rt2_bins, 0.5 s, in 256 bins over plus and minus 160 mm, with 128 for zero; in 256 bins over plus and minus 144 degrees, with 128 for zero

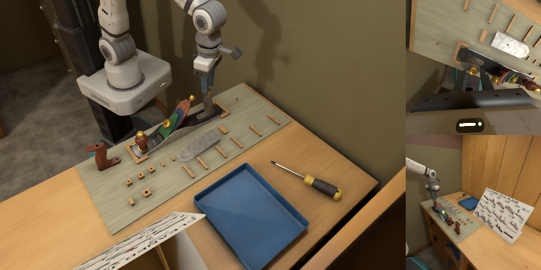R 510 -19 963, 0 0 -100, 19 -98 0, 31. Camera 893 -594 1510, -38 54 -75, 81 58 1

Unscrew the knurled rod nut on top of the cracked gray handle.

0 129 128 119 128 128 128 184
